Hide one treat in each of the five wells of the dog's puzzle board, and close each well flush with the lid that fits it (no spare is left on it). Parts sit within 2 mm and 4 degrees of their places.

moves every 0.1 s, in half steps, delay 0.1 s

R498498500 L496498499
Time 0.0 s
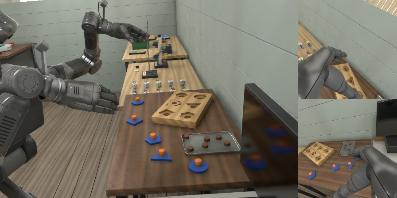C523 R453576425503564577600502494096t515488623i521606624m504606625r487607622l472604602e389603349 L482556544573551455447502415096t515512623i521394624m504394625r487393622l472396602e411590592

Lm500502500
L498496498i498500500m500519499r500511501l500502501
R497498497 L498496498i496500500m500544485r500542494l502524507
Li495500500m502555462r502563467l506554496
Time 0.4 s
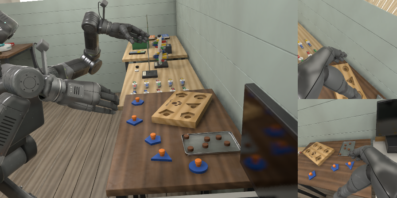C523 R453576425503564577600502494096t515488623i521606624m504606625r487607622l472604602e389603349 L482556544573551455447502415096t515512623i520394624m504406625r487401622l472398603e411590592

Lm502541456r503551448l507561468
Li498500500m502517469r502523457l505538455
Ll501511465
Lm500501494l500500486
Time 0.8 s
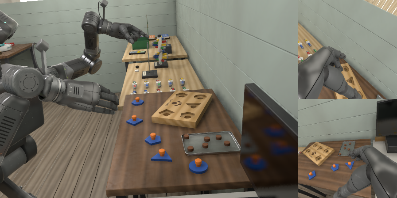C523 R453576425503564577600502494096t515488623i521606624m504606625r487607622l472604602e389603349 L482556544573551455447502415071t515512623i516395624m506456579r490461572l479462570e411590592

Li500501500m500500496r500499495l500499494
Lt500494501i500506501
L496494499t500489501i500511501
Lt500488501i500514501
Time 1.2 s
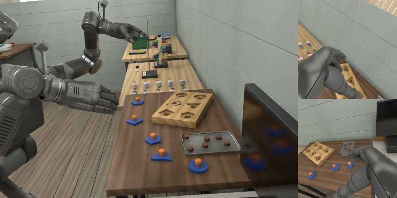C523 R453576425503564577600502494096t515488623i521606624m504606625r487607622l472604602e389603349 L482556544573551455447502415066t515509624i516399625m506456575r490460567l478461560e411590592

Lt500487500i500514500
Lt500487500i500513500
Lt500487500i500513500
Lt500487500i500513500
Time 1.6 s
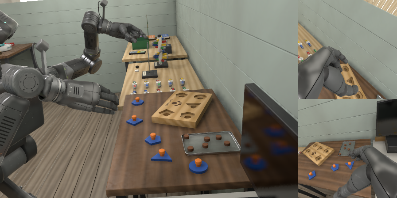C523 R453576425503564577600502494096t515488623i521606624m504606625r487607622l472604602e389603349 L482555545573551455447502415041t515492624i516417625m506456575r490460566l478461560e411589592

Lt500489500i500511500
Lt500491500i500505500
L497496497t500502500i500501500
L495494497t501492499i501511498m500500498r500500498l501500498
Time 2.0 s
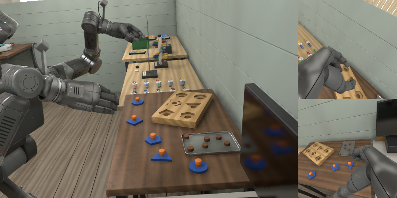C523 R453576425503564577600502494096t515488623i521606624m504606625r487607622l472604602e389603349 L482555545573551455447502415022t515479624i516428625m506456575r490460566l478461560e411589592

Lt500497500i499502500m500500499r501500500l501500499
L497496497t500492499i500506499r500500499
Lt501483496i502514496m500500498r500500498l500500498
Lt499501500i499497500m500500501r500500501l500500501
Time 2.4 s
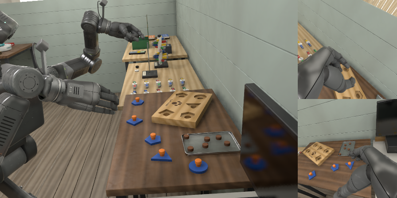C523 R453576425503564577600502494096t515488623i521606624m504606625r487607622l472604602e389603349 L482555544573551455447502415014t515474624i516434624m506456573r490460565l479461559e411589592

Lr500500501l500500501
L498500500
L502502500498500502500t500504501
L507508504495500503500i500499501
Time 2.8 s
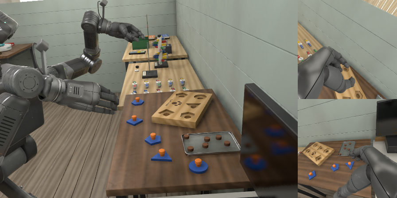C523 R453576425503564577600502494096t515488623i521606624m504606625r487607622l472604602e389603349 L482555544573551455447502415017t514476624i515431625m506456574r490460566l479461559e411589592

L515514505493498505500
L521522507490498506500e507520495
L525530506488498508500e512522490
L532536505488498510500e514530491
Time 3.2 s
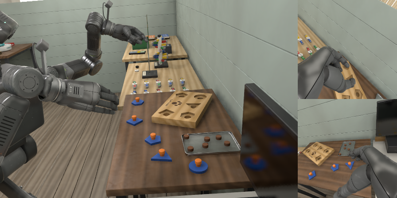C523 R453576425503564577600502494096t515488623i521606624m504606625r487607622l472604602e389603349 L486559546572552453448494415019t515477624i515430626m506456574r490460566l479461560e411591592

L536544504487498513500e517526487
L541550499484498515500e520532486
L546556494482498515500e522534482
L551564485482500515500e525538479
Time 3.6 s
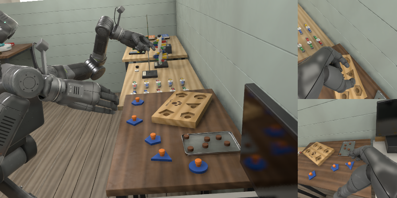C523 R453576425503564577600502494096t515488623i521606624m504606625r487607622l472604602e389603349 L494569546567553448450481416019t515477624i515430626m506456574r490460566l479461560e415597589

L552570477484500517500e530536474
L555574465485502519500e538538468
L556576453485502519500e541534464
L556578441488504518500
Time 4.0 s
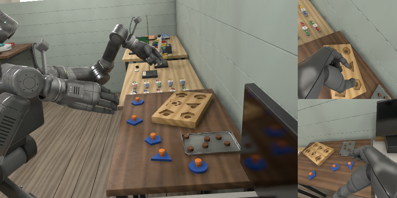C523 R453576425503564577600502494096t515488623i521606624m504606625r487607622l472604602e389603349 L505584540560555441453465419019t515477624i515430626m506456574r490460566l479461560e421605584

L553576430490506518500
L549574419494508517500e548520451
L548574406496508518500e551514448
L543568399501508515500e551506446
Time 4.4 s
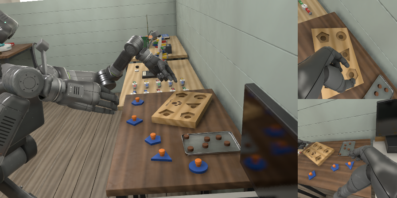C523 R453576425503564577600502494096t515488623i521606624m504606625r487607622l472604602e389603349 L516601525549558435455454424019t515477624i515430626m506456574r490460566l479461560e431610575

L538564394505510513500e552502440
L532556392508510510500e550496440
L526550391510512508500e551490438
L522544394515512505500e549482437
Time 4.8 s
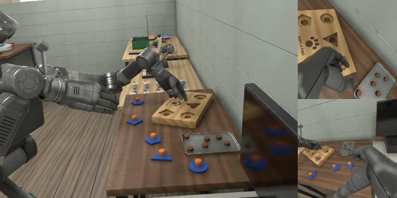C523 R453576424503564577600502494096t515488623i521606624m504606625r487607622l472604602e389603349 L524615503539565435454452425019t515477624i515430626m506456574r490460566l479461560e441611563

L520534400518510502500e545476436
L517528405518510500500e541470437
L513522415519508496500e536468438
L513514423522508495500e532464441
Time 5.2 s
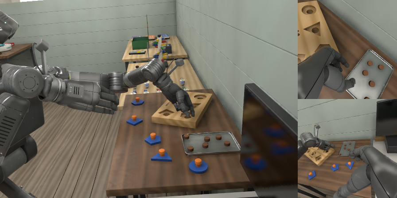C523 R453576424503564577600502494096t515488623i521606624m504606625r487607622l472604602e389603349 L528622485533572440450460424019t515477624i515430626m506456574r490460566l479461560e450606550

L513508433522506493500e529462443
L514502446523506491500e524462448
L514498456521504488500e521464451
L515492462521504488500e516464456
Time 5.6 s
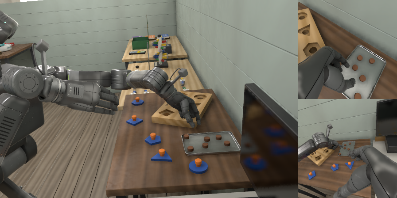C523 R453576424503564577600502494096t515488623i521606624m504606625r487607622l472604602e389603349 L532625471535580451444476421019t515477624i515430626m506456574r490460566l479461560e456599539

L513490470519504488500e513466462
L512486476517502489500e509468467
L510486484515500489500e507474471
L509488486512500490500e506478475
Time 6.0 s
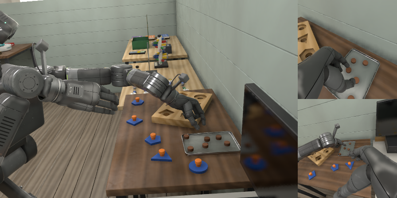C523 R453576424503564577600502494096t515488623i521606624m504606625r487607622l472604602e389603349 L535623465541583461441492420019t515477624i515430626m506456574r490460566l479461560e459591531

L508488492510502492500e504482482
L505492495e503488486
L502492498503500497500
L498494498
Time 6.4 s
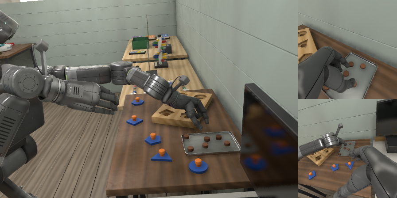C523 R453576424503564577600502494096t515488623i521606624m504606625r487607622l472604602e389603349 L537621463544583466440499420019t515477624i515430626m506456574r490460566l479461560e460587528

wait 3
L498498502
hold
L497498503
hold
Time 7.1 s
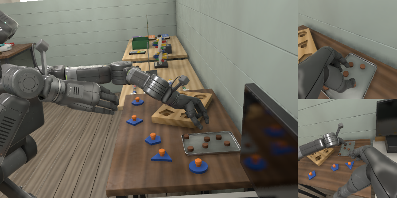C523 R453576424503564577600502494096t515488623i521606624m504606625r487607622l472604602e389603349 L537621463545583466440500420019t515477624i515430626m506456574r490460566l479461560e460587527

hold
hold
L502512509
L509528516
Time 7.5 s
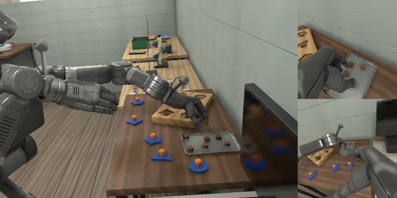C523 R453576424503564577600502494096t515488623i521606624m504606625r487607622l472604602e389603349 L537621464545583466440500420019t515477624i515430626m506456574r490460566l479461560e460587527

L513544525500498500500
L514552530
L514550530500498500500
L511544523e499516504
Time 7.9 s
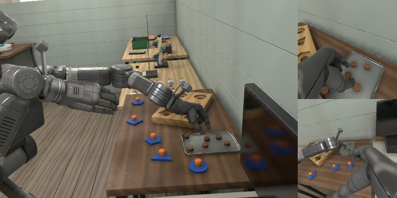C523 R453576424503564577600502494096t515488623i521606624m504606625r487607622l472604602e389603349 L540631469545583467441500419019t515477624i515430626m506456574r490460566l479461560e459592530

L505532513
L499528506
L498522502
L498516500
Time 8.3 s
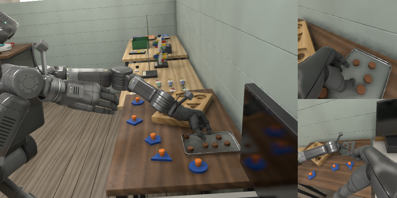C523 R453576424503564577600502494096t515488623i521606624m504606625r487607622l472604602e389603349 L541639471545583467441500419019t515477624i515430626m506456574r490460566l479461560e459595531

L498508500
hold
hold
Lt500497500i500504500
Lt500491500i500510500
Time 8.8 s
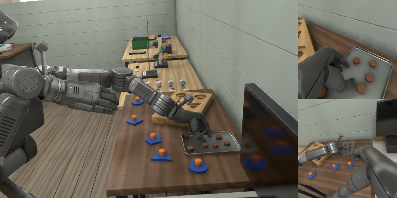C523 R453576424503564577600502494096t515488623i521606624m504606625r487607622l472604602e389603349 L541640471545583467441500419018t515477624i515430626m506456574r490460566l479461560e459596531

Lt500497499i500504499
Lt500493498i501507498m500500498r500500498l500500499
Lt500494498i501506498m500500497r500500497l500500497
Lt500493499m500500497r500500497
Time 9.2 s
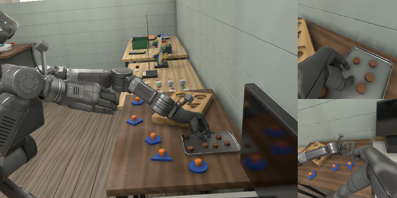C523 R453576424503564577600502494096t515488623i521606624m504606625r487607622l472604602e389603349 L541641471545583467441500419007t515469623i516439624m506456573r490460565l479461559e459596531

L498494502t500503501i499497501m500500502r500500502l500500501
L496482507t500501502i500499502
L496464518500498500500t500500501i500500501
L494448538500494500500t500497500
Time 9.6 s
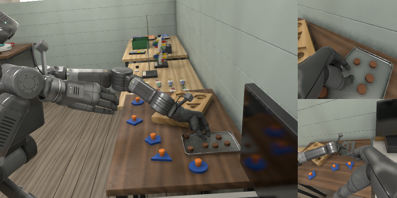C523 R453576424503564577600502494096t515488623i521606624m504606625r487607622l472604602e389603349 L541639472545583467441500419005t515468624i516439626m506456574r490460566l478461559e459596531

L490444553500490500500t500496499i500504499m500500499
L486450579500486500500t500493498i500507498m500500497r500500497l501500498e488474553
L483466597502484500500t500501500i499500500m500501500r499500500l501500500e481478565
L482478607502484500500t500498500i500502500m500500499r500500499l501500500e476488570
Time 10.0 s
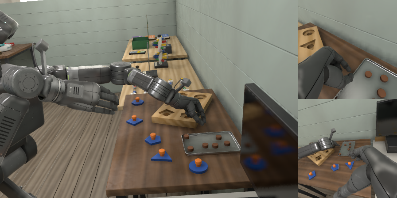C523 R453576424503564577600502494096t515488623i521606624m504606625r487607622l472604602e389603349 L539629485548583471448500415000t515462623i516445624m506456573r490460565l479461558e457591540

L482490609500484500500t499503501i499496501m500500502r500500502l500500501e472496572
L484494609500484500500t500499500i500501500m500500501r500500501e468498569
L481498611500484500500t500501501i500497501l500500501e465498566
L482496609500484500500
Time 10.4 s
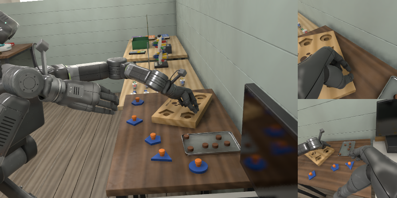C523 R453576424503564577600502494096t515488623i521606624m504606625r487607622l472604602e389603349 L536627508551583477458500409000t515464624i516444625m506457574r490460566l479461559e451589555

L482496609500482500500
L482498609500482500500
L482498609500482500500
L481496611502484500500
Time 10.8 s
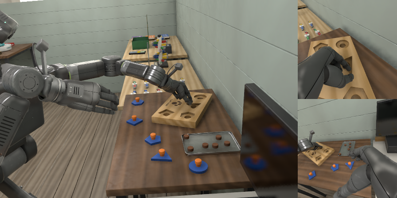C523 R453576424503564577600502494096t515488623i521606624m504606625r487607622l472604602e389603349 L533627531553583483470500405000t515464624i516442626m506457574r490460566l479461560e443589567

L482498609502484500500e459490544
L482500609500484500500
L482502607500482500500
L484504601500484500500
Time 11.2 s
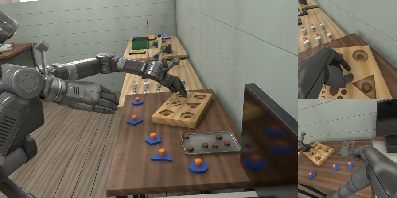C523 R453576425503564577600502494096t515488623i521606624m504606625r487607622l472604602e389603349 L530627553555583489481500402000t515464624i516442626m506457574r490460566l479461560e434588577

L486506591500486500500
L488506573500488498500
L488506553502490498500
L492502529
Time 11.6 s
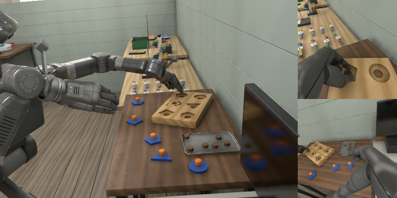C523 R453576425503564577600502494096t515488623i521606624m504606625r487607622l472604602e389603349 L527629571556583495490500400000t515464624i516442626m506457574r490460566l479461560e427588583

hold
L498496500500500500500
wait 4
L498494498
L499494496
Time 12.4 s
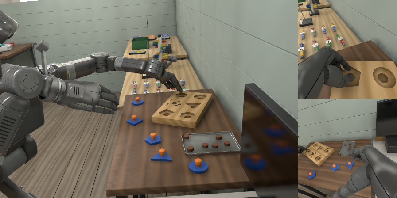C523 R453576425503564577600502494096t515488623i521606624m504606625r487607622l472604602e389603349 L527630574556583496492501400000t515464624i516442626m506457574r490460566l479461560e426588584

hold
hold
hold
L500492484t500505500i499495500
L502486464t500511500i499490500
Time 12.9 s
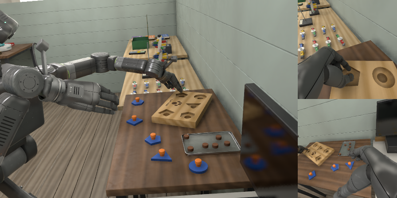C523 R453576425503564577600502494096t515488623i521606624m504606625r487607622l472604602e389603349 L527629573556583496492501400000t515464624i516442626m506457574r490460566l479461560e426588583

L507482440500506500500t500511500i499489500
L511484425500510500500
L513488407500514500500e535496471
L515492397500514500500
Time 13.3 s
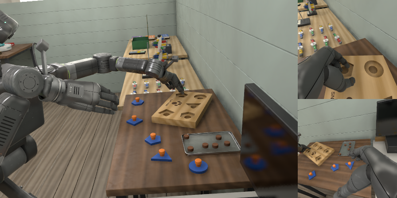C523 R453576424503564577600502494096t515488623i521606624m504606625r487607622l472604602e389603349 L529627563555583494488501401016t515475625i515431626m506457574r490460566l479461560e431588580

L516494393500516500500
L516496391500518500500
L514496390500518500500
L514496390498516500500
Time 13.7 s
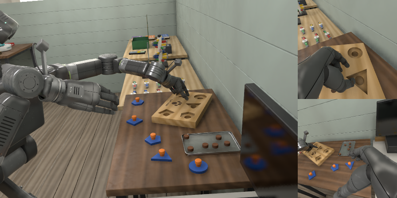C523 R453576424503564577600502494096t515488623i521606624m504606625r487607622l472604602e389603349 L532626541554583488477501403018t515476624i515430626m506457574r490460566l479461560e439589572

L516496391498516500500e541500446
L516498393500518500500e539496443
L516496393500518500500
L514498392500516500500
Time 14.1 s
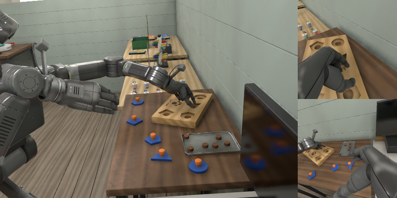C523 R453576424503564577600502494096t515488623i521606624m504606625r487607622l472604602e389603349 L536626519552583481465500406018t515476624i515430626m506457574r490460566l479461560e447589561

L516496391500516500500
L516498393500516500500e530500431
L516500391498518498500e529498426
L514502392498518498500
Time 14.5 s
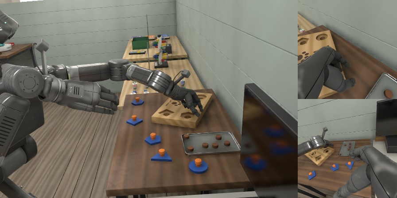C523 R453576424503564577600502494096t515488623i521606624m504606625r487607622l472604602e389603349 L539627496549583475455500411018t515476624i515430626m506457574r490460566l479461560e455589547

L514506392500516500500
L515512397500516500500
L514520403500516500500
L513524413500514500500e505510430
